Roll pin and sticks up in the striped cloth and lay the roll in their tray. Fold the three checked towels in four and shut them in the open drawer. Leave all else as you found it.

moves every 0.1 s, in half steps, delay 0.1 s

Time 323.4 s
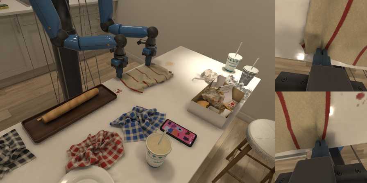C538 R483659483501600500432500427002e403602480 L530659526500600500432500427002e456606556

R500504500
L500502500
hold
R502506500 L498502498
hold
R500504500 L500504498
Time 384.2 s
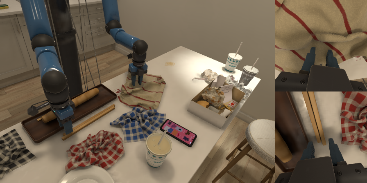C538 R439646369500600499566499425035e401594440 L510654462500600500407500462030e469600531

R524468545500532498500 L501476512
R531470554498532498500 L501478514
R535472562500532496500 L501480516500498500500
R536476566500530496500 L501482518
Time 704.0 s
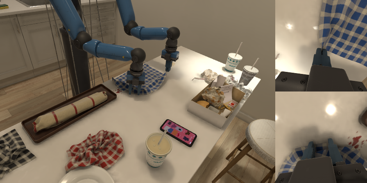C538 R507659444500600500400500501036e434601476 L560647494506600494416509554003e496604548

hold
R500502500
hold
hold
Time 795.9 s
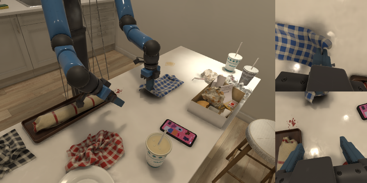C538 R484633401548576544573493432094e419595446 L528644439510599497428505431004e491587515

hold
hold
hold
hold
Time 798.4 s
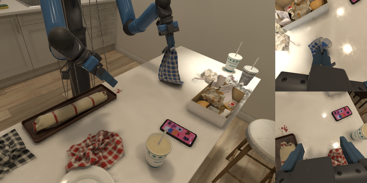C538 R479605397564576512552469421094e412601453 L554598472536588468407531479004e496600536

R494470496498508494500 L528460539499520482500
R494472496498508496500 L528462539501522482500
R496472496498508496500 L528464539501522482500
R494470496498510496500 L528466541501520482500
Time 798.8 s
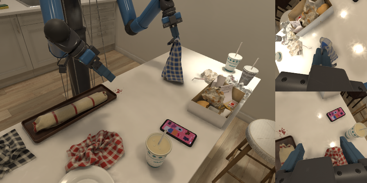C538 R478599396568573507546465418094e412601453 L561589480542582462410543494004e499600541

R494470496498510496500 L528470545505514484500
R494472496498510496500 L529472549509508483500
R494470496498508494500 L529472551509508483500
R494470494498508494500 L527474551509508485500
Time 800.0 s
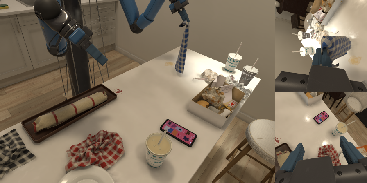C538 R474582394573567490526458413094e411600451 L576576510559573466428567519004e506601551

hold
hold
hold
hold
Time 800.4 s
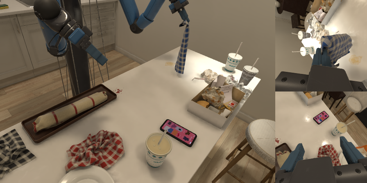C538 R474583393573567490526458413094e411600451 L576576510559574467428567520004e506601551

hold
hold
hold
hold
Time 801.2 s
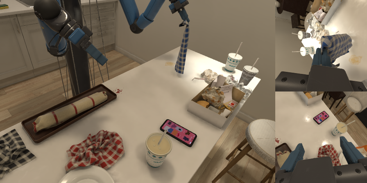C538 R474583394573567490526458413094e411600451 L576576510559574467428567520004e506601551

hold
hold
hold
hold
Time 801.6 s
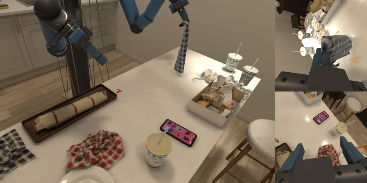C538 R474583394573567490526458413094e411600451 L576576510559574467428567520004e506601551

hold
hold
hold
hold
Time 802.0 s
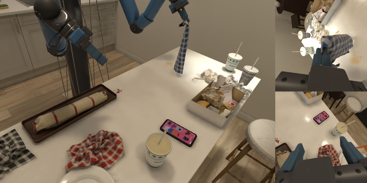C538 R474583394573567490526458413094e411600451 L576576510559574467428567520004e506601551

hold
hold
hold
hold
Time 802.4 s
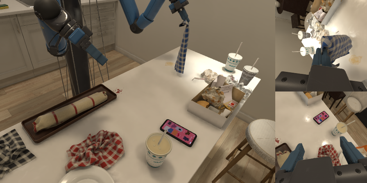C538 R474583394573567490526458413094e411600451 L576576510559574467428567520004e506601551

hold
hold
hold
hold
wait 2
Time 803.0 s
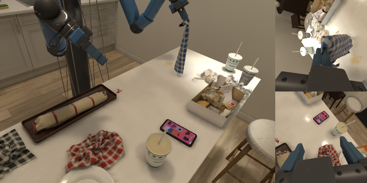C538 R474583394573567490526458413094e411600451 L576576510559574467428567520004e506601551

hold
hold
L500500502
L505500516500496498500
L512498533500492498500
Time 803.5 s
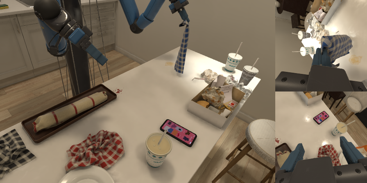C538 R474583394573567490526458413094e411600451 L576576511559573467428567519004e505601551

L517498553498488500500
L522500567498484500500
L522502573500482498500
L518500573500480498500
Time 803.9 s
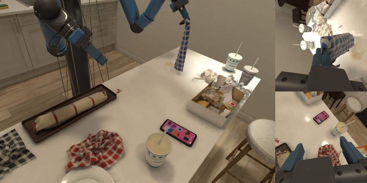C538 R474583394573567490526458413094e411600451 L580576521562573471427567512004e506602555

L514500573498480498500
L514502573498482498500
L512502573500482498500
L510502574500480498500
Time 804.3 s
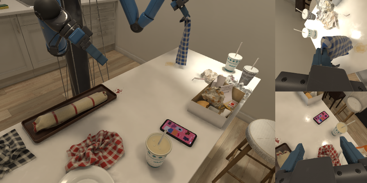C538 R474583394573567490526458413094e411600451 L584576539567572480427568500004e506603563

L508502574498480498500
L506502574498480498500
L504502572500482498500
L502502572500482500500
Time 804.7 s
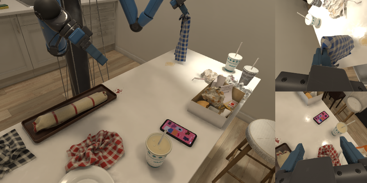C538 R474583394573567490526458413094e411600451 L585577553570571488428569490004e505604567

L500502576500482500500
L500504578502482500500
L498506578502482500500
L494506578502482500500
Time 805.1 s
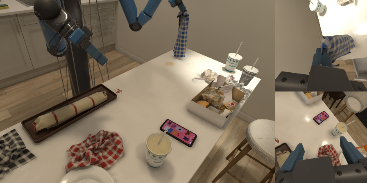C538 R474583394573567490526458413094e411600451 L585578572571571499431569480004e503605574

L490506579502482500500
L486506575502482500500
L480508567502482500500
L471510562502482502500
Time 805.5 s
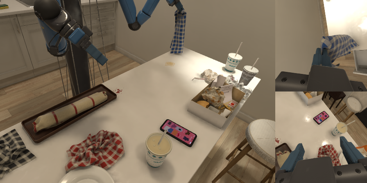C538 R474583394573567490526458413094e411600451 L583579589570571509434569471004e500606578

L463516556500484504500
L459524554500486504500
L455532555500486506500
L455538555498484506500
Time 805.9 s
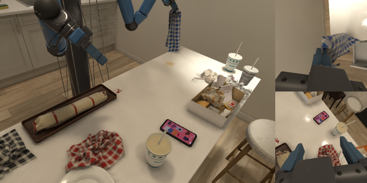C538 R474583394573567490526458413094e411600451 L575584601567573518436568464004e492609580

L458544546498484506500
L464548536498486508500
L465552522495488510500
L464556510491490513500
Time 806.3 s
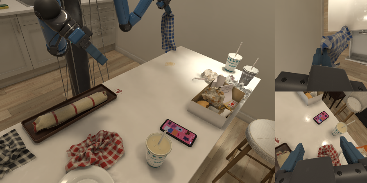C538 R474582394573567490526458413094e411600451 L566594611560577523436563456004e482611579

L462564500491492515500
L462568492489490517500
L463568486489490515500
L465566482489492515500
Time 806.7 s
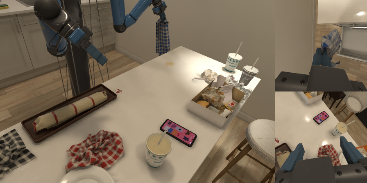C538 R474583394573567490526458413094e411600451 L558608610550584521434552446004e472613575

L469566476489492517500
L472566471487492517500
L472564469487492515500
L472562467487492515500
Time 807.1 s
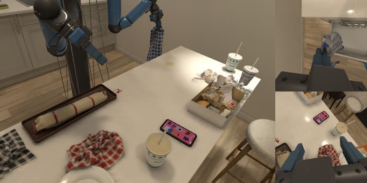C538 R474583394573567490526458413094e411600451 L551623605538591515432539438004e464613572

L472558465487494515500
L472554465485494517500
L470552466481494519500
L470548466477496519500
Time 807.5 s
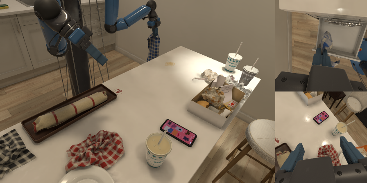C538 R474583394573567490526458413094e411600451 L545636597526596507431524431004e460612571

L470544466477496519500
L472540467477496519500
L479532473481498515500
L485520481487498511500
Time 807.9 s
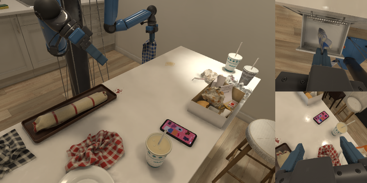C538 R474583394573567490526458413094e411600451 L539646590513599491432502427004e459612571

L489510491492500506500
hold
hold
hold
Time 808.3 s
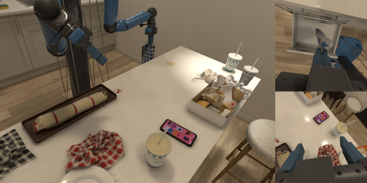C538 R474583394573567490526458413094e411600451 L537648588509599486432496427004e459612571

hold
L500500500
R500508500e500508500 L500508500e500508500
R500520500e500520500 L500520500e500520500
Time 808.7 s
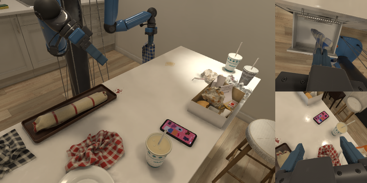C538 R474583394573567490526458413094e411601451 L537648588509599486432496427004e459613571

R500532502e500532498 L500530500e500534500
R500540500e500540500 L500540500e500540500
R500550500e498544504 L500550500e498542500
R500548500e498544504 L500550500e498542500
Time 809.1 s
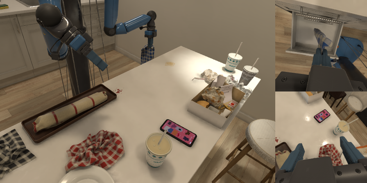C538 R474591394573567490526458413094e410610452 L537656588509599486432496427004e459621571

R498546500e498542502 L500544500e500542500
R498542500e500542500 L500540500e500540500
R500540502e500540500 L500540500e500540500
R500536502e502540498 L500538500e500540500
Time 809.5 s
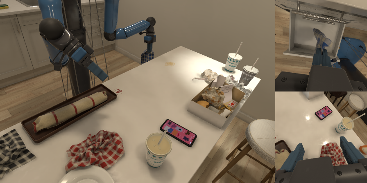C538 R474601394573567490526458413094e410619453 L537666588509599486432496427004e459630571

R500538500e502540498 L500538500e500540500
R500540500e500540498 L500538500e500540500
R500542500e500540500 L500540500e500540500
R500540500e500540500 L500538500e500540500
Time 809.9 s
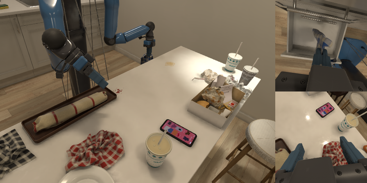C538 R474610394573567490526458413094e410628453 L537675588509599486432496427004e459639571

R498538500e500540498 L500538500e500540500
R498538500e500540498 L500538500e500540500
R500538500e500540498 L500538500e500540500
R500536500e502538496 L500536500e502540500
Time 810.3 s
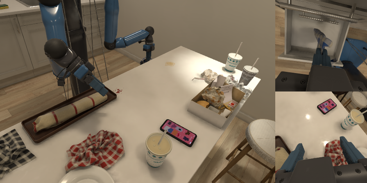C538 R474619394573567490526458413094e410637452 L537684588509599486432496427004e459648571

R500528500e504536492 L500528502e504540502
R500514500e504522494 L500514502e502526502
L500504500
hold
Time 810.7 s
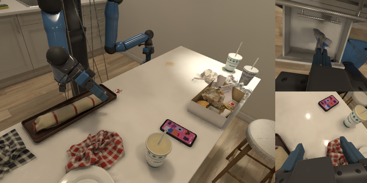C538 R474624394573567490526458413094e411642451 L537689588509599486432496427004e460654571

L498502500
hold
hold
hold
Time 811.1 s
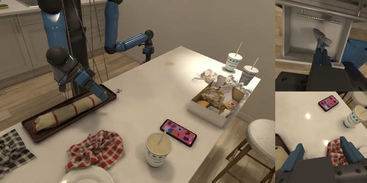C538 R474624394573567490526458413094e411642451 L537689588509599486432496427004e459654571

hold
hold
hold
hold
hold
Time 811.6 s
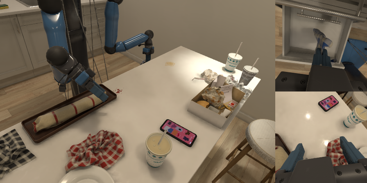C538 R474624394573567490526458413094e411642451 L537689588509599486432496427004e459654571

hold
hold
hold
hold
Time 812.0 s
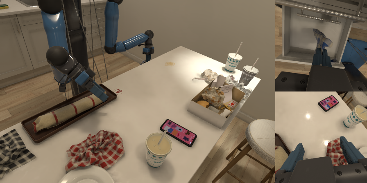C538 R474624394573567490526458413094e411642451 L537689588509599486432496427004e459654571

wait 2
L500500500500502500500
L500500500500504500500
L500500500500508500500
L500502500500510498500
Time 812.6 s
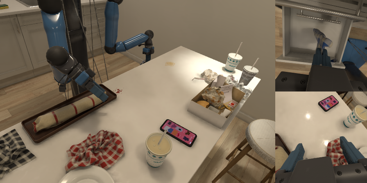C538 R474624394573567490526458413094e411642451 L537689588509599486430496429004e460654571

L500504500502510498500
L500506500502510498500
L500506500500512498500
L500508502500512500500
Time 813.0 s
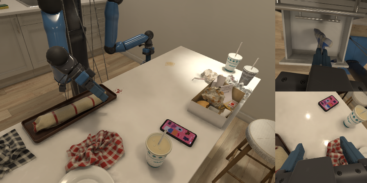C538 R474624394573567490526458413094e411642451 L537690588509599486424498436004e459654571

L500508502502510500500
L500508500502510498500
L500510500500512498500
L502512502500510498500
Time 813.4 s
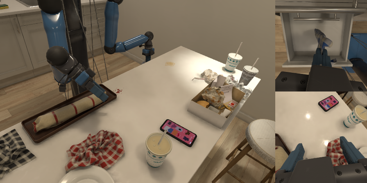C538 R474624394573567490526458413094e411642451 L537692588509599486418499442004e459654571

L506514508502508498500
L511516511502508500500
L519522521500506500500
L526526529500504498500
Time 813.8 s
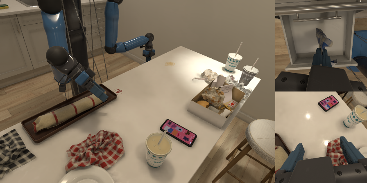C538 R474624394573567490526458413094e411642451 L540696591509599486415500447004e461654571

L528526531
L526526529
L523526527502498500500
L523528525
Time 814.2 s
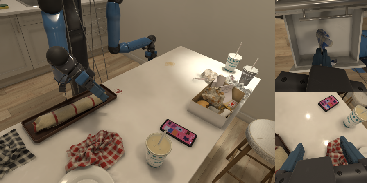C538 R474624394573567490526458413094e411642451 L546703597509599486415501447004e467654574

L523528525502498500500
L521528525502496498500
L521528523502496498500
L521528523502496498500
